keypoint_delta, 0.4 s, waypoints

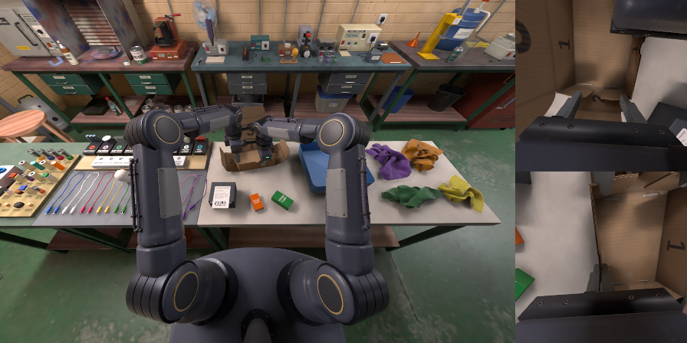R 27 650 525, 0 100 2, -21 -2 98, 2. L -100 619 555, 0 100 3, 20 3 -98, 71. Base. Head 0 54. Camera 690, 0 81 59, 100 0 0

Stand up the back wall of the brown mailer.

R500509501501501500503501491 L500524488503497488497503496 B500500500 E499500
